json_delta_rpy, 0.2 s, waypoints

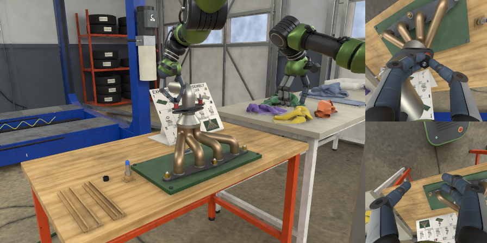R 290 -300 282, 0 0 -100, 18 98 0, 62, tips 0 -40 145, 12 39 146, -12 39 147. L 651 -56 276, -8 -15 -99, 44 88 -16, 9, tips 0 13 145, 12 -10 147, -12 -16 146. Base. Camera -194 572 453, 76 -60 -25, -62 -78 -1

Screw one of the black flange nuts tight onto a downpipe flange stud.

{"right": {"position": {"x": -0.2, "y": -0.2, "z": 0.0}, "thumb": {"thumb_x": 0.0, "thumb_y": -0.2, "thumb_z": 0.0}, "index": {"index_x": 0.0, "index_y": -0.2, "index_z": 0.4}}, "left": {"position": {"x": 2.2, "y": -3.5, "z": -0.1}, "rotation": {"roll": 3.1, "pitch": -1.5, "yaw": -38.1}, "grip": 0.00, "thumb": {"thumb_x": 0.0, "thumb_y": -14.9, "thumb_z": -6.3}, "index": {"index_x": 0.0, "index_y": 13.6, "index_z": -5.8}, "middle": {"middle_x": 0.0, "middle_y": 10.9, "middle_z": -4.0}}, "base": {"forward": 0.2, "left": -0.2, "turn_left": 0.0}}
